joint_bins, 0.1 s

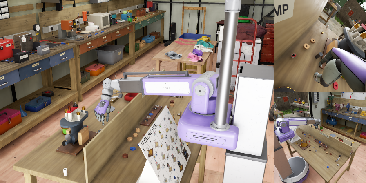R joints 10 80 135 29 -81 -96, 645 -26 76, -2 -15 -99, 16 98 -15, 12, tips 15 26 122, 15 69 123, 6 37 87, -8 32 78, -18 32 70. Torso joints 701. Base. Camera -128 1430 907, 34 -87 -36, -93 -36 0

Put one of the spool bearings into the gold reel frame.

128 127 128 129 119 116 33 128 128 128 128 128 128 128 128 128 128 128 128 128 128 128 128 128 128 128
